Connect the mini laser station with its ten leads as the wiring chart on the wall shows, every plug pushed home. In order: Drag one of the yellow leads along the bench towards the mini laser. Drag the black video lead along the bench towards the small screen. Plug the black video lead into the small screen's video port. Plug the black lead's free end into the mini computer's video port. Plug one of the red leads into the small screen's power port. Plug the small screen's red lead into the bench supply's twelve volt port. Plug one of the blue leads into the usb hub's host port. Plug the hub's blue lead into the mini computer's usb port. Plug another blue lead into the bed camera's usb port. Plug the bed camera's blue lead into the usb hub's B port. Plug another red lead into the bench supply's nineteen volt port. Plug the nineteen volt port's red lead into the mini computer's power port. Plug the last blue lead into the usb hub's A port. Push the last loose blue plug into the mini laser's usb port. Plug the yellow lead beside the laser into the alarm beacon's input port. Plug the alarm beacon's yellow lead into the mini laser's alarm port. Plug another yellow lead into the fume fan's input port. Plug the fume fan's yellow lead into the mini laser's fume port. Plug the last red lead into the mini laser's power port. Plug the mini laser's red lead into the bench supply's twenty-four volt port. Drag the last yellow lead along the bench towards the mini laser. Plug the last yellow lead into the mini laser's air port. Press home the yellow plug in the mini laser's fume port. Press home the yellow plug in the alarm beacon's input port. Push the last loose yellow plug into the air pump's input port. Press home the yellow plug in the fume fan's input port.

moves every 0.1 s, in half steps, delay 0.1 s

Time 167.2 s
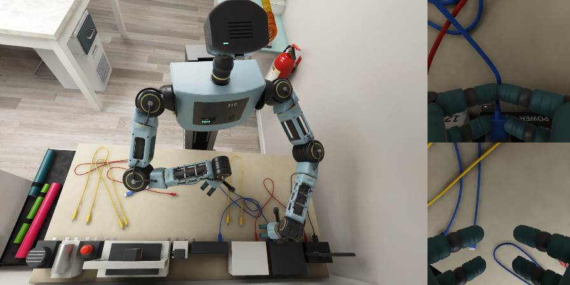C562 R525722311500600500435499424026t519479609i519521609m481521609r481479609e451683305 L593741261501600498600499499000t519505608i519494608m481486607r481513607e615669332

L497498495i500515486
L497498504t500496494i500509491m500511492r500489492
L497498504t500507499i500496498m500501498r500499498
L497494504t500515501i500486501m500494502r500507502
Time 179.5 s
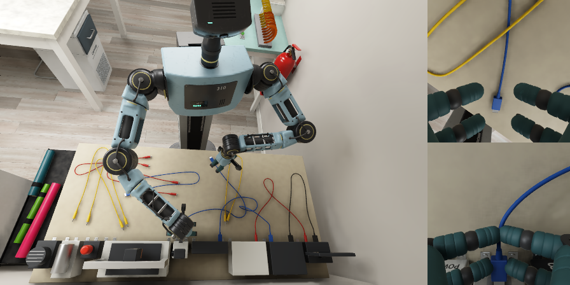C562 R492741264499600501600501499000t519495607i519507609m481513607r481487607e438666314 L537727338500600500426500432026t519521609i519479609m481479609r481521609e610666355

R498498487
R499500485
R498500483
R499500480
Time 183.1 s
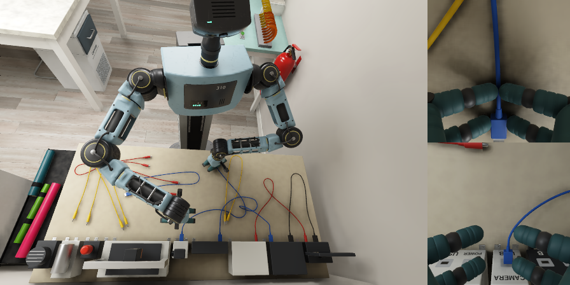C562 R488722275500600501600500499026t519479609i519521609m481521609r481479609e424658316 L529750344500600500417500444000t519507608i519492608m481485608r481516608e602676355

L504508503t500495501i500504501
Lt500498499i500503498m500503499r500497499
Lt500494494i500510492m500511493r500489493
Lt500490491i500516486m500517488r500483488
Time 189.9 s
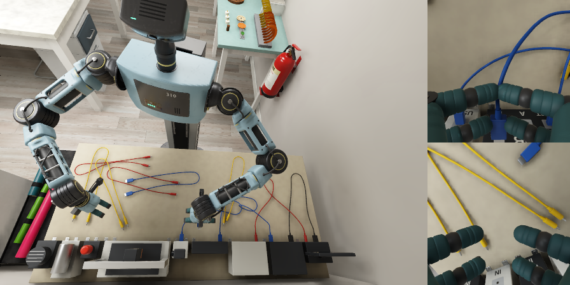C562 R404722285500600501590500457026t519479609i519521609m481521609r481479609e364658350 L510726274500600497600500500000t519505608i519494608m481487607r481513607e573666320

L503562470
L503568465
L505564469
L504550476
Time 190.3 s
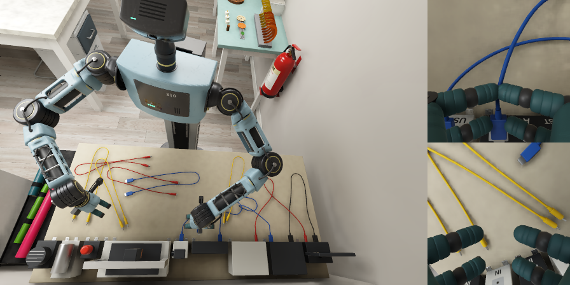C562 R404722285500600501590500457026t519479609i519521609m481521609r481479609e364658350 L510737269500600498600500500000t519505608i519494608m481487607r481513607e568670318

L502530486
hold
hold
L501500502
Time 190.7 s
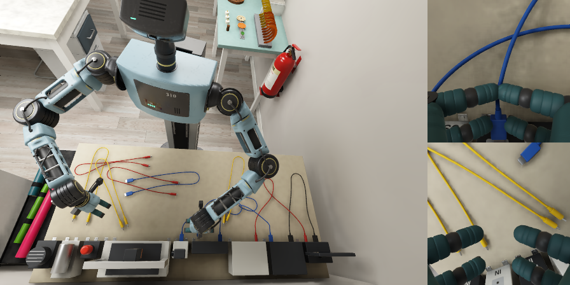C562 R404722285500600501590500457026t519479609i519521609m481521609r481479609e364658350 L510741267500600497600500499000t519505608i519494608m481487607r481513607e567671318

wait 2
L499498498
L497498495502500499500
L498498492504500498500
L498498492
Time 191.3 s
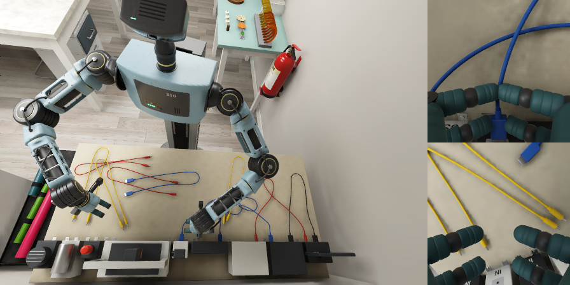C562 R404722285500600501590500457026t519479609i519521609m481521609r481479609e364658350 L510741266500600498600500500000t519505608i519494608m481487607r481513607e566671318

L498498492
L500498491
L499498489
L501498488
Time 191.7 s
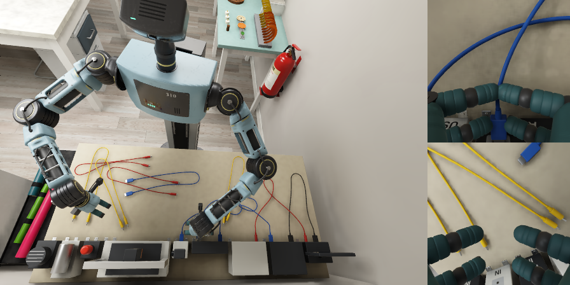C562 R404722285500600501590500457026t519479609i519521609m481521609r481479609e364658350 L510741264500600499600500500000t519505608i519494608m481487607r481513607e564671316

L500498487
L501500484
L502500481
L501500479
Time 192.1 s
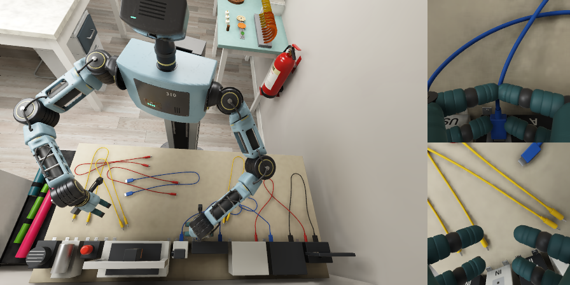C562 R404722286500600501590500457026t519479609i519521609m481521609r481479609e364658350 L510741263500600499600500499000t519505608i519494608m481487607r481513607e563671316

L500498478
L501500479
hold
hold
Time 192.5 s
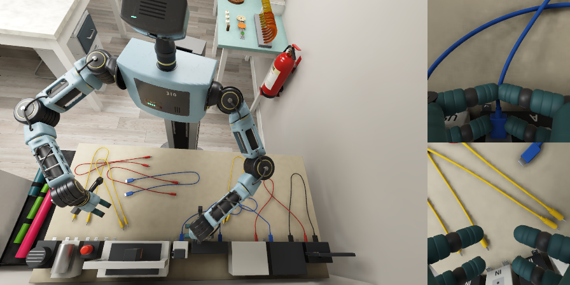C562 R404722286500600500590500457026t519479609i519521609m481521609r481479609e364658349 L510741261501600499600499499000t519505608i519494608m481487607r481513607e562672315

hold
hold
L501500493t500492493i500513488m500514490r500486490
L501500502502500499500t500501498i500503495m500506496r500494496
L502500504t500512501i500490500m500496501r500504501
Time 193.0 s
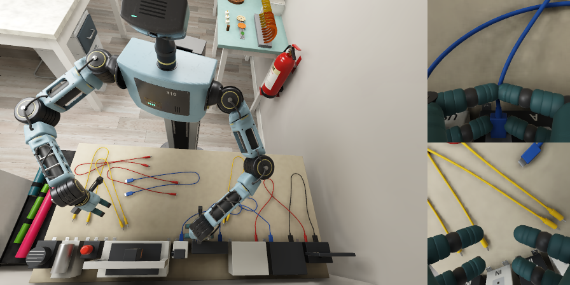C562 R404722286500600500590500457026t519479609i519521609m481521609r481479609e364658349 L510741261501600498600499499000t519505608i519494608m481487607r481513607e562672315

L502494504t500515501i500485501m500492502r500507502
L501466506t500515502i500484502m500492502r500508502
L496436515t500507500i500490501m500493501
L488424530500488500500t500502500i500496500m500498500r500503500
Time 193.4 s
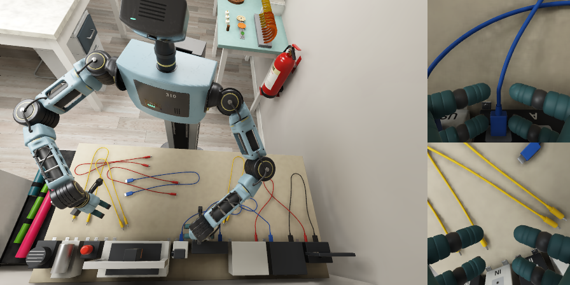C562 R404723285500600501590500457026t519479609i519521609m481521609r481479609e364658350 L510738261501600499600499499024t519521609i519480609m481480609r481520609e564670315

L476432543500474500500
L462452554502454499500i500501500r500499500
L449472565503436501500
L442488573503424501500e484516499
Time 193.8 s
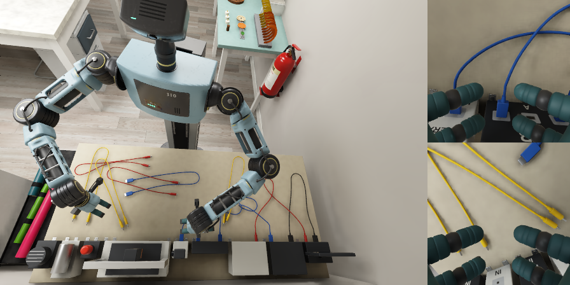C562 R404722285500600501590500457026t519479609i519521609m481521609r481479609e364658350 L507728267501600498599499513027t519521609i519478609m481478609r481522609e566669316

L439496576503418501500
L438498577502418499500
L438500577502418499500
L438500577500418500500
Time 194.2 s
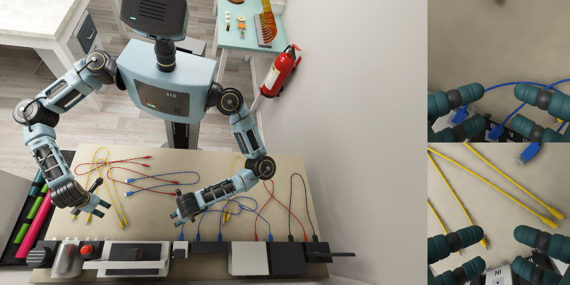C562 R404722285500600501590500457026t519479609i519521609m481521609r481479609e364658350 L496727280501600500582499557026t519521609i519479609m481479609r481521609e563672316

L438502577501416502500
L438502577501416502500
L440502574501418502500
L446500567500428500500
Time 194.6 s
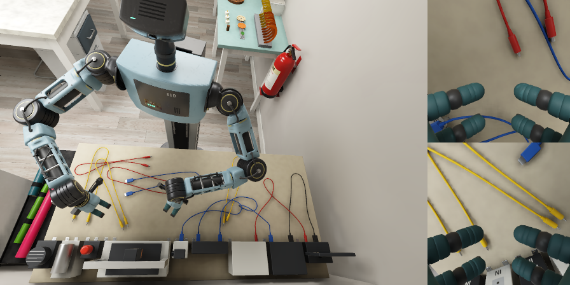C562 R404722285500600501590500457026t519479609i519521609m481521609r481479609e364658350 L485727293501600501544499590026t519521609i519479609m481479609r481521609e556679317

L456500555500440500500
L472500538500462500500
hold
hold
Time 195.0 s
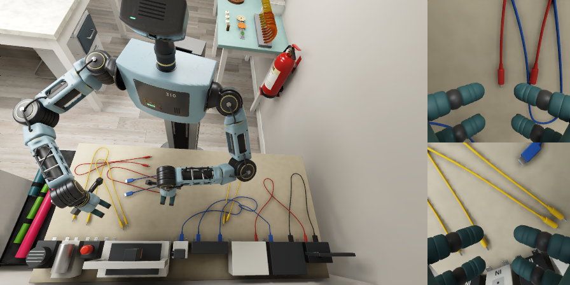C562 R404722285500600501590500457026t519479609i519521609m481521609r481479609e364658350 L476727303501600501508499600026t519521609i519479609m481479609r481521609e549686320

hold
hold
L494526501t500499499i500502499m500502499r500498499
L486556503499502503500t500495497i500508496m500508496r500492496
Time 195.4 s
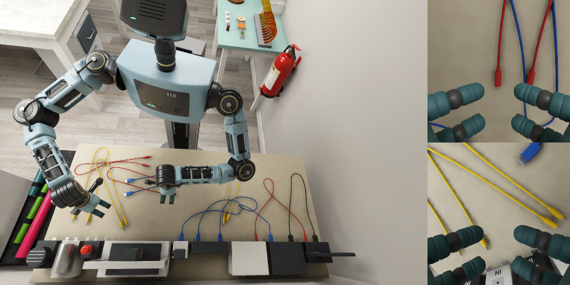C562 R404722285500600501590500457026t519479609i519521609m481521609r481479609e364658350 L476727304501600501506499600026t519521609i519479609m481479609r481521609e549686320

L481588503499504503500t500498499i500503498m500503498r500496498
L484600503496504502500t500494497i500509495m500509495r500491495
L490594503t500499501i500501501m500501501r500499501
L497574504t500501502i500497503m500498503r500503503e496512511
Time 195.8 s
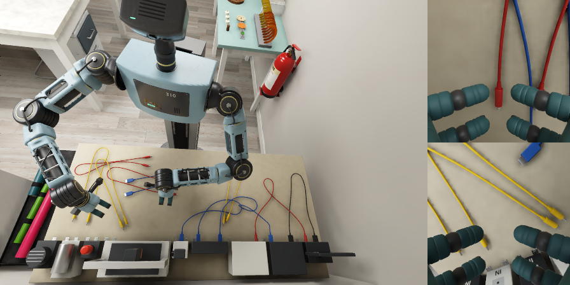C562 R404722285500600501590500457026t519479609i519521609m481521609r481479609e364658350 L473742304500600501507499600015t519517607i519486605m481485605r481514606e546690323

L501544502
L503520501
Lm500498501
Lr500502501
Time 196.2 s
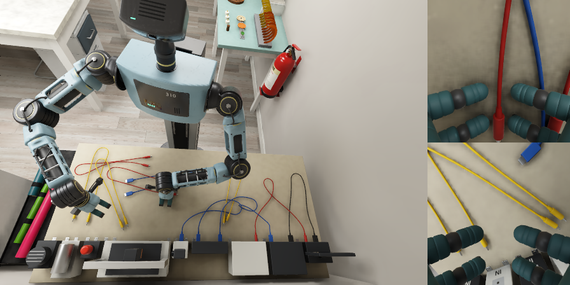C562 R404722285500600501590500457026t519479609i519521609m481521609r481479609e364658350 L472750304500600500508500600020t519518608i519482608m481483608r481517609e546691324

Lm500498501
Lr500503501
Lt500501501m500498501
L503504501i500498501r500503501
Lm500498501
hold
Lt500501502m500497502r500503502
hold
Li500498502
Lt500496501i500504501m500504501r500497501
L503506501t500495500i500505500r500496500
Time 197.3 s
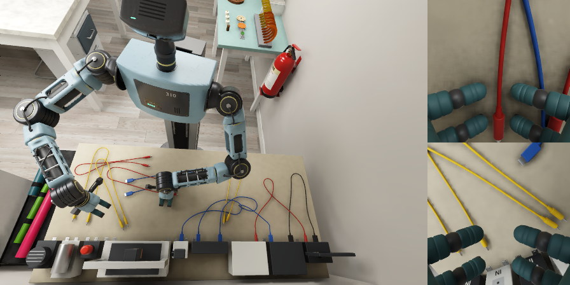C562 R404722285500600501590500457026t519479609i519521609m481521609r481479609e364658350 L472749304500600500508500600021t519518609i519481609m481481609r481519609e546691324

Lt500495500m500505500r500495500
Lt500495500i500505500m500505500r500495500
Lt500495500i500505500m500505500r500495500
L501506502r500496501
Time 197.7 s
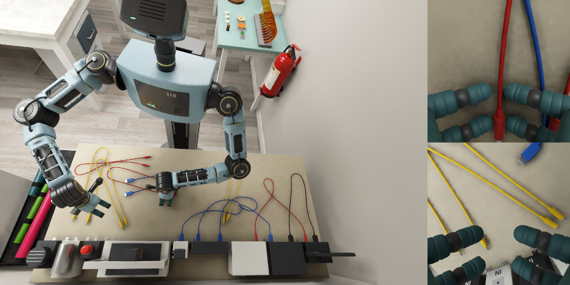C562 R404722285500600501590500457026t519479609i519521609m481521609r481479609e364658350 L472750304500600499508501600007t519511609i519488609m481488608r481513608e546691324

Lt500496501i500504501m500499501r500501501
Lt500496501i500504501
L503506501t500495501i500504501
Lt500495500i500505500
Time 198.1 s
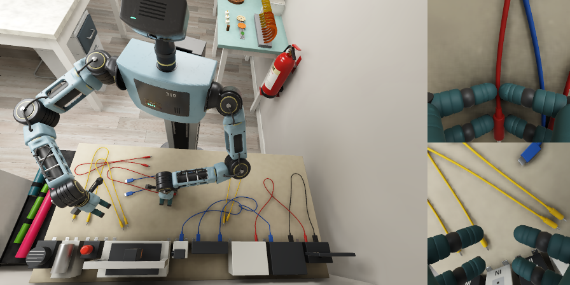C562 R404722285500600501590500457026t519479609i519521609m481521609r481479609e364658350 L472750304500600499508501600000t519507609i519491609m481488609r481513609e546691324

Lt500499499i500502499m500502499r500498499
Lt500496496i500507495m500507496r500493496
Lt500493494i500511492m500511493r500489493
Lt500492494i500512491m500512492r500488492
hold
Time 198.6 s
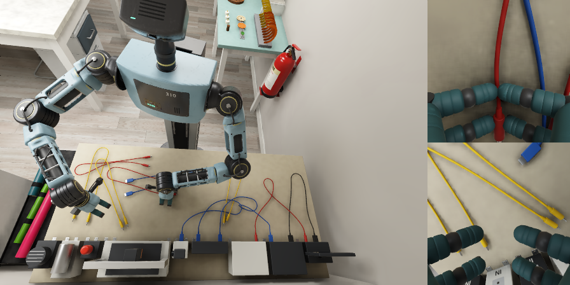C562 R404722285500600501590500457026t519479609i519521609m481521609r481479609e364658350 L472750304499600499508501600000t519506608i519492608m481489608r481512608e546691324

Lm500510493r500490493
hold
hold
hold
hold
hold
hold
hold
hold
hold
hold
hold
hold
hold
hold
hold
hold
hold
Li500510493
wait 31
L503464501500502500500
L503426501500506500500
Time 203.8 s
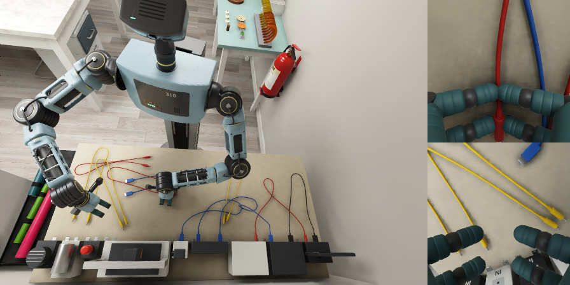C562 R404722285500600501590500457026t519479609i519521609m481521609r481479609e364658350 L472750304500600500508500600000t519505608i519493608m481490607r481511607e546691324

L504386500500520500500
L514372497500538500500
L548380485502552499500
L588402470501558497500
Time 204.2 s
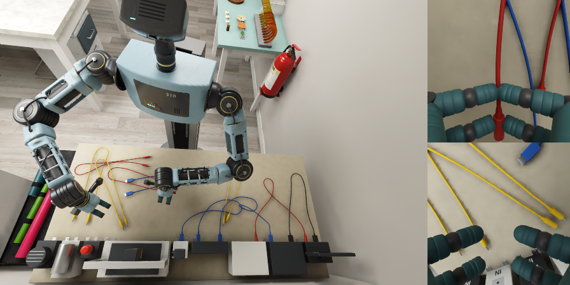C562 R404722285500600501590500457026t519479609i519521609m481521609r481479609e364658350 L473734303499600499518501598000t519505608i519493608m481490608r481511607e548687320

L620432459501560497500
L640458454501562497500
L648476452501562497500
L650486451501562497500
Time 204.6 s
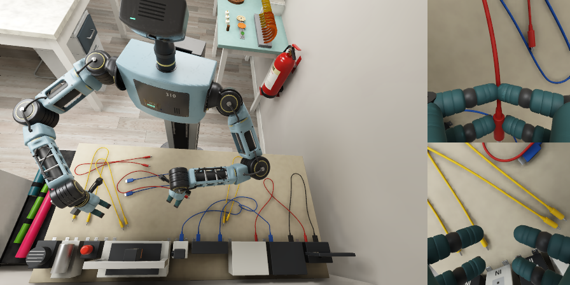C562 R404722285500600501590500457026t519479609i519521609m481521609r481479609e364658350 L491720297499600499551501586000t519505608i519493608m481490608r481511607e564676319

L650496451501562497500
L650504451499560498500
L650514451499560498500
L647520450499560498500
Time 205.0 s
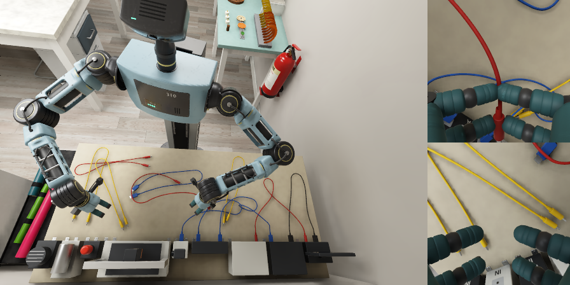C562 R404722285500600501590500457026t519479609i519521609m481521609r481479609e364658350 L517719288500600500579500561000t519505608i519493608m481490608r481511607e582662329

L645528451499562498500
L644536452497562499500
L638542450497560499500
L627550451497556499500
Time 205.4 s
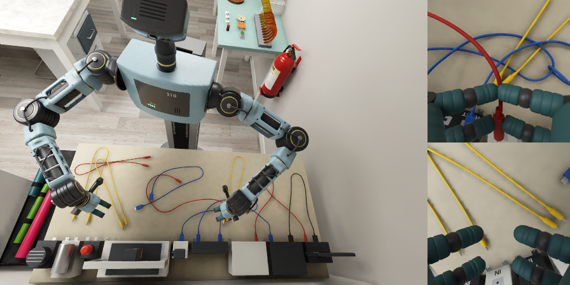C562 R404722285500600501590500457026t519479609i519521609m481521609r481479609e364658350 L546725278499600499597501524000t519505608i519493608m481490608r481511607e591650339

L600560449499542498500
L569568451499526498500
L534564456
L513554467e475538472
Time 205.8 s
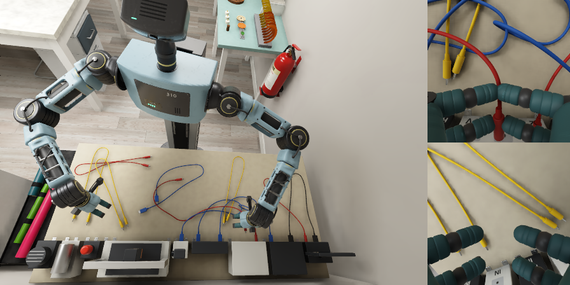C562 R404722285500600501590500457026t519479609i519521609m481521609r481479609e364658350 L562734270499600500600501501000t519505608i519493608m481489608r481511607e590653337

L500534482
hold
hold
L496498502
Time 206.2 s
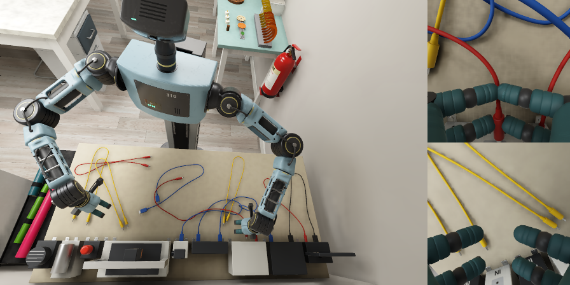C562 R404722285500600501590500457026t519479609i519521609m481521609r481479609e364658350 L564742266499600500600501500000t519505608i519493608m481489608r481511607e587658334

hold
hold
hold
L496498502
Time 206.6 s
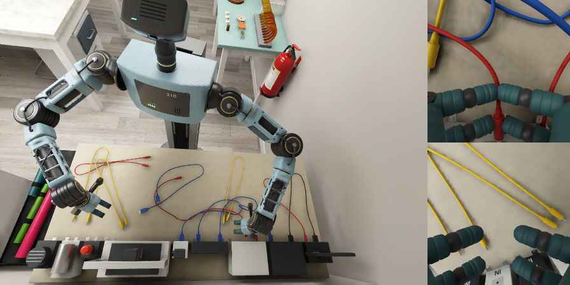C562 R404722285500600501590500457026t519479609i519521609m481521609r481479609e364658350 L564742266500600499600500500000t519505608i519493608m481489608r481511607e587658334

L496496502
hold
hold
hold
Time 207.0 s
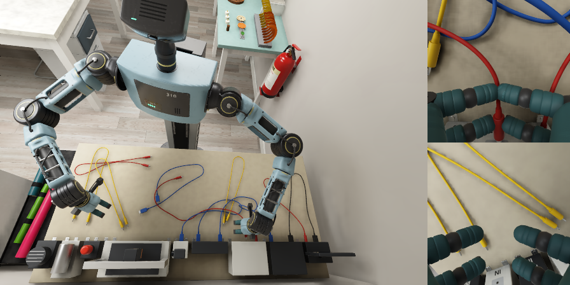C562 R404722285500600501590500457026t519479609i519521609m481521609r481479609e364658350 L564742265500600499600500500000t519505608i519493608m481489608r481511607e587658334

hold
L497496499500502500500
L496496495500504500500
L496496491
L497498490
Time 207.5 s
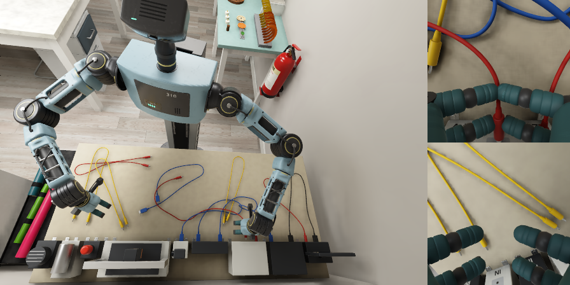C562 R404722285500600501590500457026t519479609i519521609m481521609r481479609e364658350 L563741265499600499600501498000t519505608i519493608m481489608r481511607e587659333

L497498490
L498498492499500498500
L499498489
L499498489
